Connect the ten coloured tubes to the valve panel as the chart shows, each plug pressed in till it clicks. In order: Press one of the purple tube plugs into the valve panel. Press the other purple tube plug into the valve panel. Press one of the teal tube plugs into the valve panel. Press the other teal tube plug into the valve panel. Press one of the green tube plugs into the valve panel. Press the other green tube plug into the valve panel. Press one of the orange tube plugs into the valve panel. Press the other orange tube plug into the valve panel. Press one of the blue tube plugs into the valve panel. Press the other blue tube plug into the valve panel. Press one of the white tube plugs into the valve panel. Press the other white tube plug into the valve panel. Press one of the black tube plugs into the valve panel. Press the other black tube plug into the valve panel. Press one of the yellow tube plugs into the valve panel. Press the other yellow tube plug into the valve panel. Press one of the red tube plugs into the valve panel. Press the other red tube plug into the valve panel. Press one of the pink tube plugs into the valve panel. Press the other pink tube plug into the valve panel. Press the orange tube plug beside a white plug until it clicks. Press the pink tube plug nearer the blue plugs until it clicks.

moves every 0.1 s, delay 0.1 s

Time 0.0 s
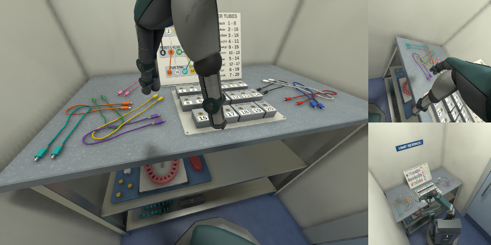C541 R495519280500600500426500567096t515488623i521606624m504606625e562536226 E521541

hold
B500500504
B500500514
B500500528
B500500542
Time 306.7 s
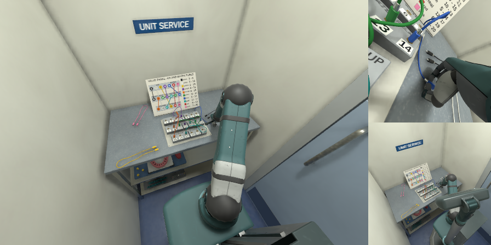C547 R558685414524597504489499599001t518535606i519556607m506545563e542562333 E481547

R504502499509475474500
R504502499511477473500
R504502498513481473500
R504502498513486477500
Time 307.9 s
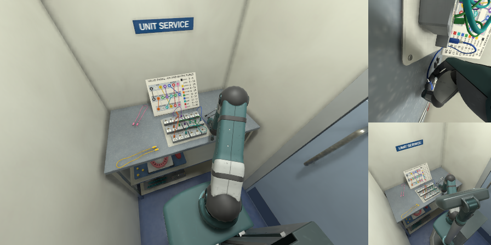C547 R562682415564560547440501580002t518534606i518557608m506545563e541565335 E481547

R500443500t500511494i502489494
R500437500
R500436500
R500435501500501501500
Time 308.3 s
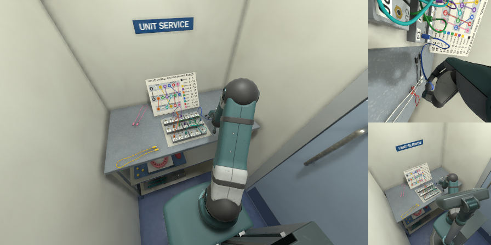C547 R561660415564560548440500580001t517534606i518556608m506545563e538551322 E481547

R496437502500502504500
R482448506500506516500
R466462511501511528500
R456479515500515536500
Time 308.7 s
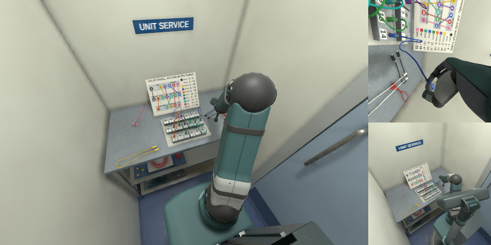C547 R558635416560566546444494582001t517535606i518556609m506545563e535540305 E481547

R452491517499517539500
R451497517498518540500
R450499517498519540500
R449499516497520539500
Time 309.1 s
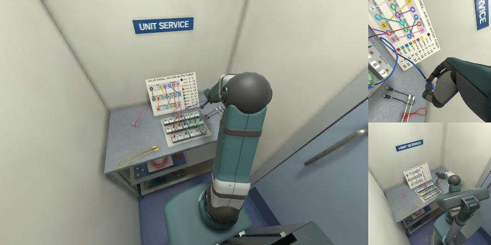C547 R538630422526590534474473593001t517535606i518557609m506545563e531540305 E481547

R449499516496521539500
R449500516494522538500
R449503515493522537500
R453513514493521534500
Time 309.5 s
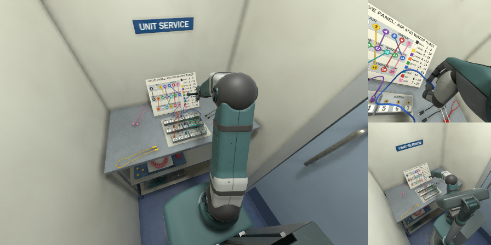C547 R516630428482595526518477596001t517535606i518557609m506545563e527543311 E481547

R459525512494519529500
R473537508496512518500
R487546503499505508500
R497549500500502503500
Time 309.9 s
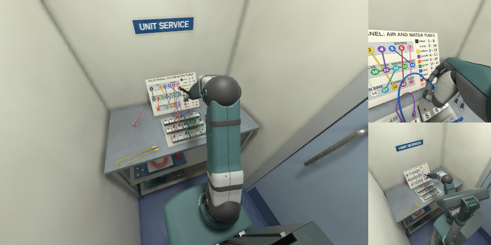C547 R499639433453584526547499588001t517535606i518557609m506545563e522549319 E481547

R500549499
R500541500
R500530500
R501515500
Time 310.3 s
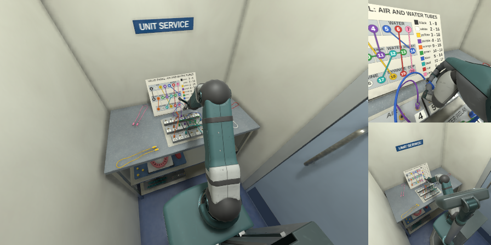C547 R498659433451583527548501587001t516535606i518557609m506545563e521557328 E481547

R501505499
Rt502511495i502488493
hold
hold
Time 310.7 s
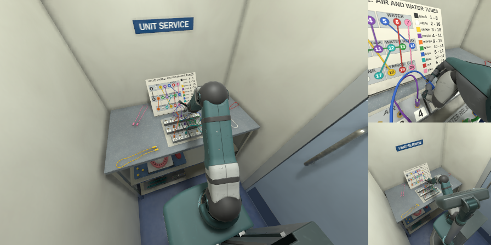C547 R498663433451583527548500587001t517535606i520556609m506545563e520559330 E481547

hold
hold
R500505500505504505500
R501511500510508511500t503509496i496490493
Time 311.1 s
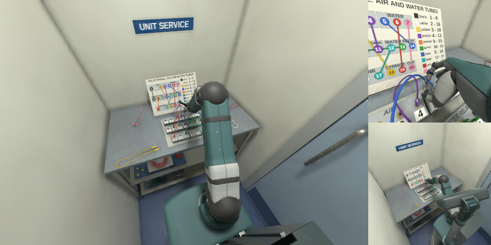C547 R498663433451583527548500587000t516535606i525555609m506545563e521559330 E481547

R502515499513510514500t504508496i496491493
R502516499514509516500i497491494
R502516499513508516500t503508497i500492495
R501515500511507514500t502508496
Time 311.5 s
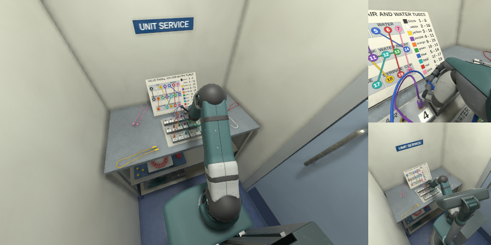C547 R498667434441567546559496581001t518534607i519556608m506545563e520564334 E481547

R501512500507504509500i501493496
R500510499
R500506499
R501504500500500499500
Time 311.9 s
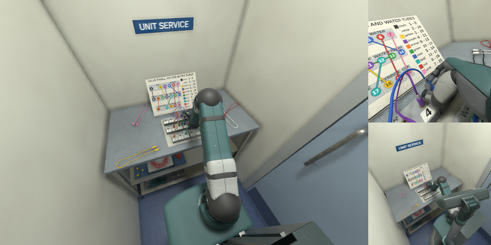C547 R498672434437554556564497576001t519534607i519556608m506545563e520570339 E481547

R502502499497498495500
R503501498494496491500i501494496
R504500498492495488500t500507497
R503500498492494488500
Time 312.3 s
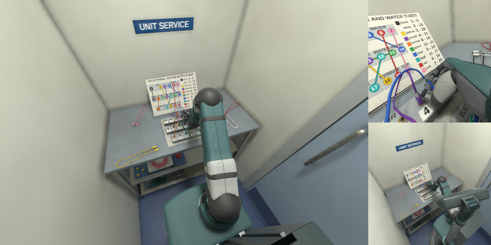C547 R498672433439560552562496578001t519534607i519556608m506545563e520569338 E481547

R503500498492494488500
R503500498492493488500
R502499499492493489500
R501498499492493490500
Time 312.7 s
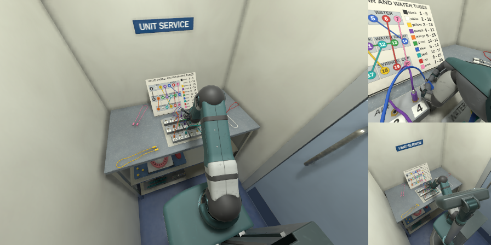C547 R500673432447575539554495584001t519534607i519556608m506545563e521565336 E481547

R501498499495495493500
hold
R500500500499500500500
hold
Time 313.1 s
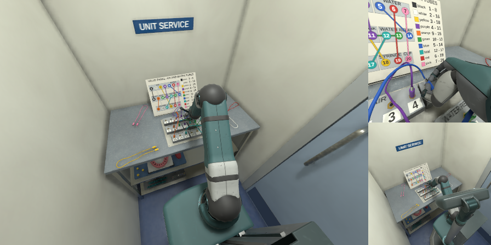C547 R501673431453583530548496588001t519534607i519556608m506545563e521564334 E481547

hold
R500493500
R500488500
R501485500t499508496i501494497
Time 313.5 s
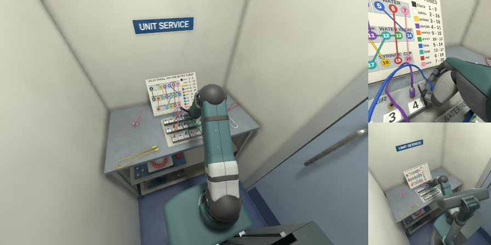C547 R501672431452583529548497588001t519534607i519556608m506545563e521563334 E481547

R501487500
R500492500
hold
R500500500
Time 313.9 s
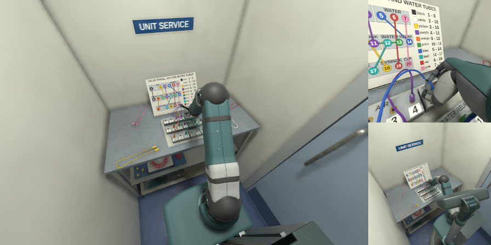C547 R501667431452583529548497588001t518534607i518556608m506545563e521560332 E481547

hold
R500500500501501501500
R499502501502504505500
R499505503503508511500
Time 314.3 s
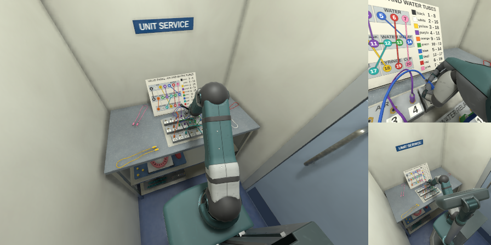C547 R501667431452582530549497587001t518534607i518556608m506545563e521560332 E481547

R499507504503511515500
R498507504504512517500
R498507504504512518500
R498508504504511517500
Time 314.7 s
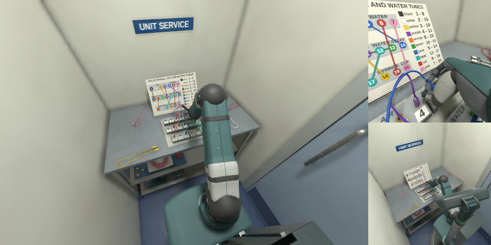C547 R500669433442571541560504580001t518534607i518556608m506545563e521563334 E481547

R499508503503509514500
R500508502502506509500
R500508501501503505500
R500507500
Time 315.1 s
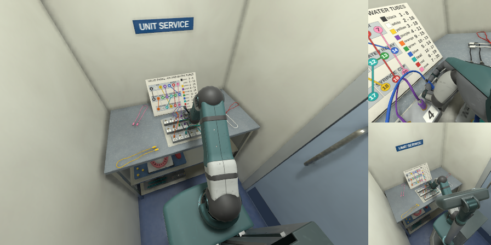C547 R499672435435557551568514572001t518534607i518556608m506545563e520567337 E481547

R500505500
R501504499500499499500
R501501498499496493500
R502500496498493488500
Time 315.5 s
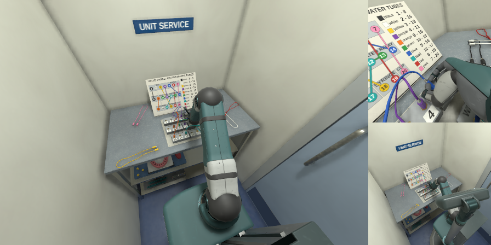C547 R499673435435555552569514571001t518535606i519556608m506545563e520569338 E481547

R502499495497491486500
R502499495497490485500
R502500495497490485500
R502500495497490485500
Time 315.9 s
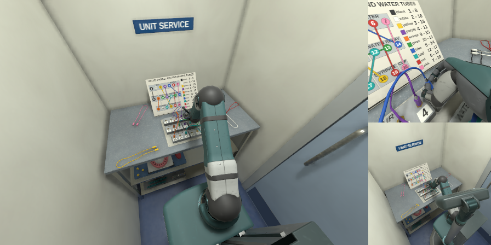C547 R499673434441568543562504578001t519534607i518556608m506545563e521566336 E481547

R502500495497489485500
R502501496497490486500
R502501497498493491500
R501502498
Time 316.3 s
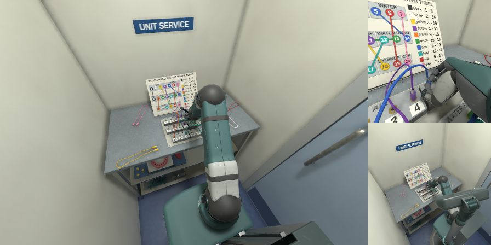C547 R500672432451581533550496587002t520534607i518557608m506545563e521564335 E481547

R500502499499499499500
Rt497507496i501492496
hold
R501502499500500500500t498510495i502490495m500500501
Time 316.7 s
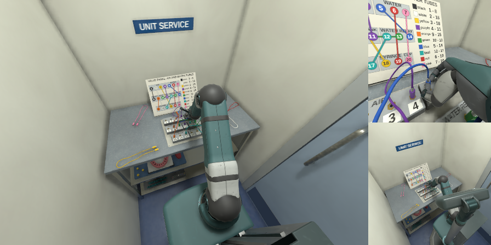C547 R501673432452582531548495588002t519534607i518557608m506545563e521564335 E481547

R502502498503502502500t499517490i503484490m500500502
R502502497506504505500t501523485i505479485m500500501
R502503497505503504500
R502504499i504478483
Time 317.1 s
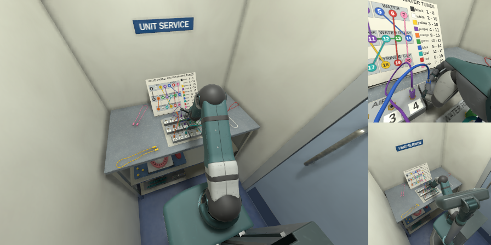C547 R501672431450579535550493586002t518534606i519557609m506545564e521564335 E481547

R501506499m500500499
R501508499
R501509499
R501509499
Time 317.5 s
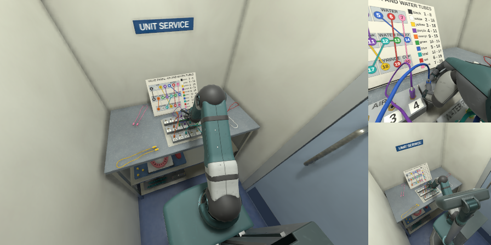C547 R501673431449577538551492585001t517535606i519557609m506545563e521565336 E481547

R501511499
R501511499
R501509499
hold
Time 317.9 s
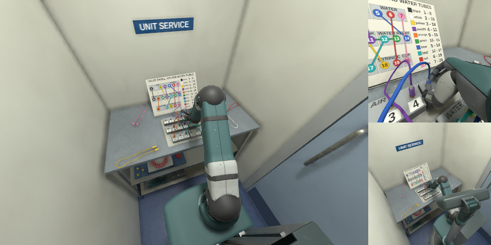C547 R501674431449577538551492585001t518535606i519557609m506545563e521566336 E481547

hold
R501504499
R501501499t502517490i503482488
R500500499t501506497i501493497
Rt500499500i500501500
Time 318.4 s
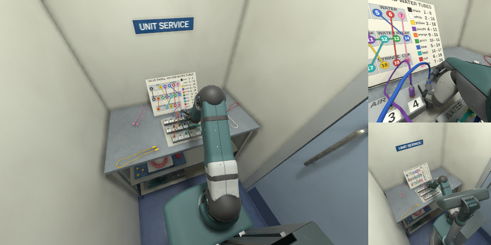C547 R501674431449578538551492585001t517535606i519557609m506545563e521565336 E481547

Rt500496500i500503500
Rt500494500i500505500
Rt500491500i499510498m500499505
Rt500496500i498508498m500498507
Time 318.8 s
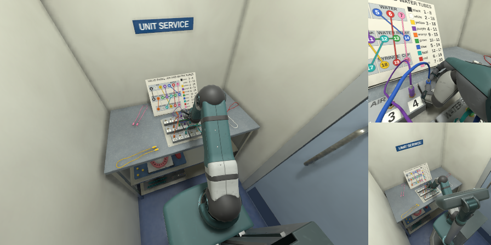C547 R501674431449578537551492586006t517531606i519560609m506545563e521565336 E481547

Rt500499500i498504499m500499509
Ri499500500
Rm500501504
Rt500501500i500499500
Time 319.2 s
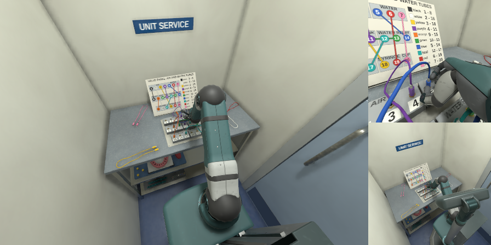C547 R501674431450578537551492586013t517527606i517567608m506543572e521565336 E481547

Rm500500502
hold
R502498499
R507489494500501500500
R513477490500502500500
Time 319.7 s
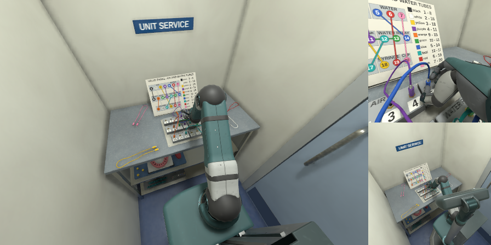C547 R502674430450578537551492585012t518528606i517566608m506543574e521565335 E481547

R514462489500503500500
R512451491t500499500
R507441495
R505437500i500501500
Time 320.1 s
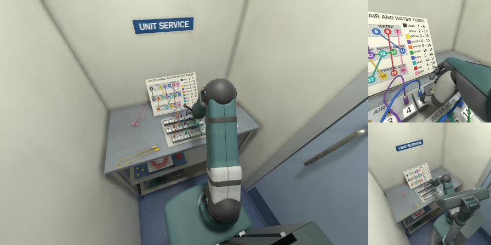C547 R507657426451578539554492584012t518528606i517566608m506543574e524554326 E481547

R514442511498502499500
R528454522497503498500
R541474533496504496500
R549490539495505495500
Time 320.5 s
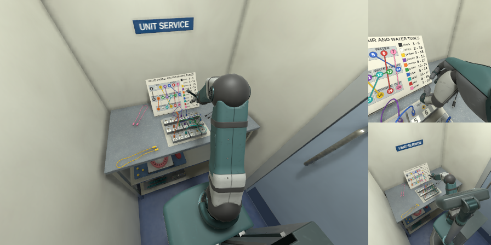C547 R515635432454580539557493582013t517527606i517567608m506543574e527546315 E481547

R554500541494505496500
R555504541495505496500
R554514539495504496500
R551525537496504496500
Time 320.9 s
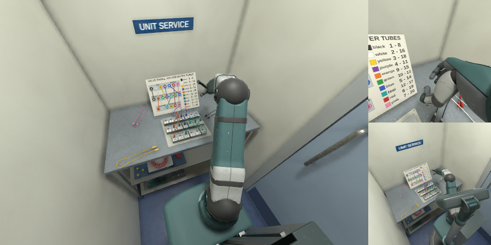C547 R536635449462586535562496579013t517527606i517567608m506543574e533554325 E481547

R548536535496503497500
R545542533496502497500
R543544531496502497500
R541542529497502498500
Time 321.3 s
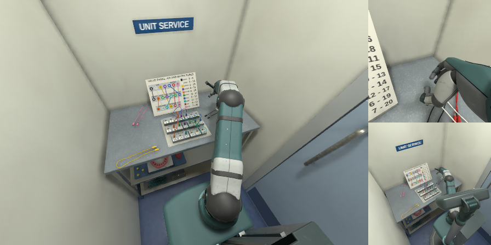C547 R555650463467590529564499577013t517527606i517567608m506543574e541572340 E481547

R533534524498502498500
R523525516
R512513508500500499500
hold
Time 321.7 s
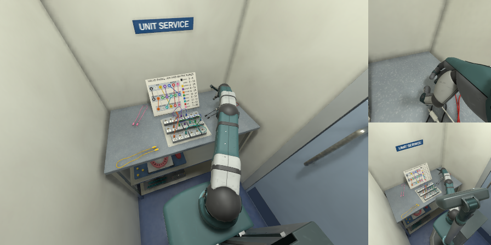C547 R566662472469591526566500575013t517527606i517567608m506543574e547596349 E481547

hold
hold
R500511493i500499500
R500522486500501500500
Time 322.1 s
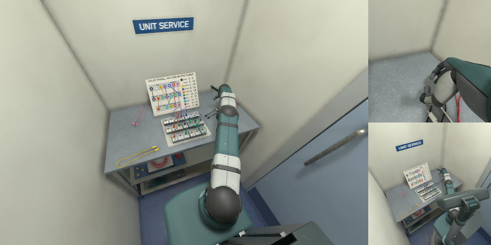C547 R567663472469591527566500575013t517527606i517567608m506543574e547599350 E481547

R500530480
R500532478
R499532480
R500529484500501500500
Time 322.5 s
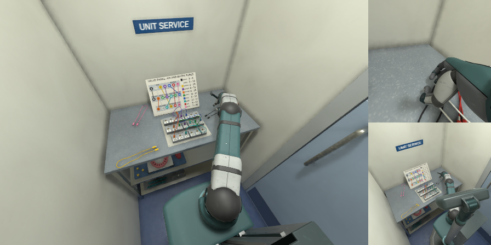C547 R567675464470591527566500575013t517527606i517566608m506543574e548593348 E481547

R502524488
R505517491500501500500
R509509489500502500500
R511504487
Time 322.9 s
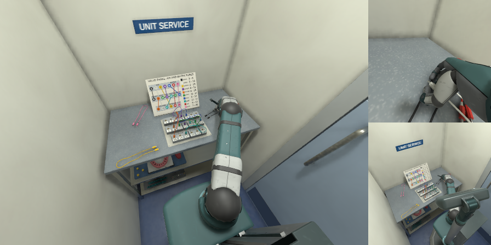C547 R568684459470591528567500574013t517527606i517566608m506543574e548593348 E481547

R508500491
hold
hold
Rt500505500i500495500
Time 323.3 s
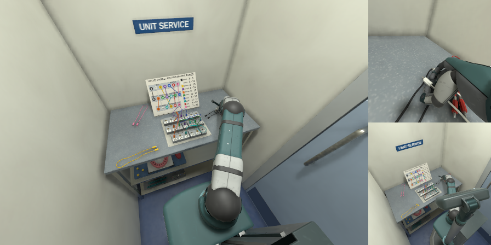C547 R571685456471591528568500573013t517527606i517566608m506543574e550590347 E481547

hold
Ri501495500
Ri501494500
Ri501495500
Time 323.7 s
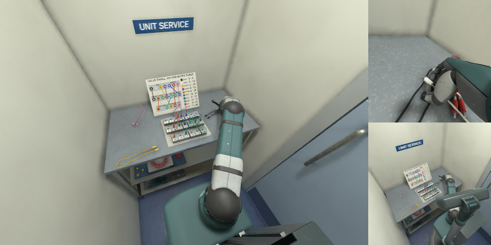C547 R571685456471591528568500573006t518532606i518562608m506543574e550590347 E481547

Rt500502500i500494500
Rt500499500i500499499
Rt500502498i500497497m500500498
Rt501504497i501496496m500500497
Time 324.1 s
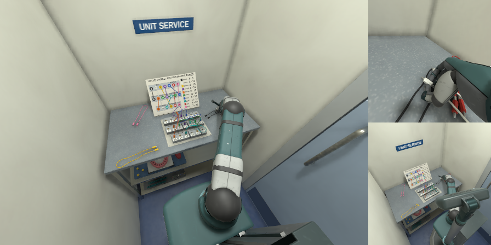C547 R571685456471591528568500573004t517532607i518558608m506543574e550590347 E481547

Rt501506497i501495497
Rt501505498i501494498m500500497
Rm500500497
Rt500505499m500500497
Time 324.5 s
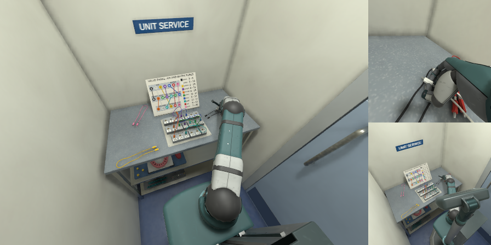C547 R571685456471591528568500573001t518534605i519557607m506543571e550590347 E481547

Ri501494497m500500497
Rm500500497
R500498500t501506497i501492496m500500497
R500486500t502509496i502490495m500500497
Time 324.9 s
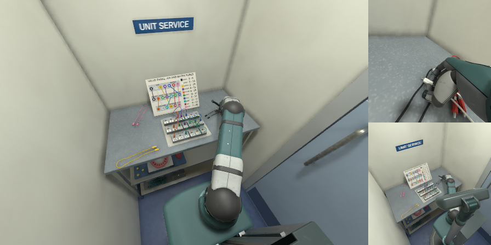C547 R571685456471591528568500573001t517534606i518557608m506544567e550590347 E481547

R500472500500500500500t502509495m500500497
R497455499500499499500t502510495i502489495m500501498
R493445497499497498500m500501498
R483440495499492495500
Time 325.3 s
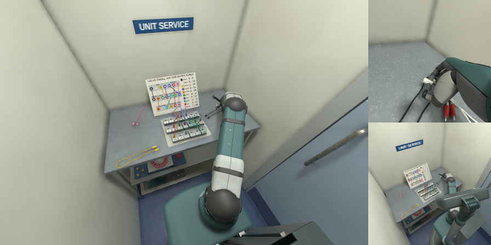C547 R570671456471592528568499574000t517535605i519556608m506544564e549584344 E481547

R473442493499488492500m500501499
R466445491499485490500
R462448490498483489500
R459451489498481487500
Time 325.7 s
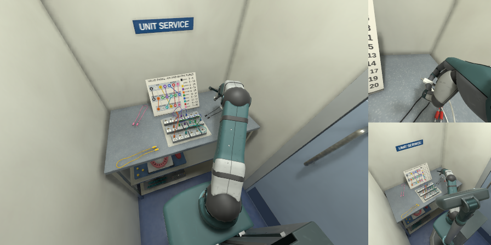C547 R560648452478595522553492584001t517535606i518556608m506545562e544568336 E481547

R454455488499479486500
R446467485499476484500
R440480483499472482500
R436491482500470480500
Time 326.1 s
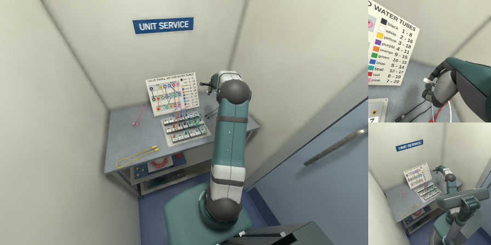C547 R541632446493598517521485597001t517535606i519556608m506545562e535556327 E481547

R434497481502470480500
R434500480503470480500
R433502480503469480500
R433502479504469480500
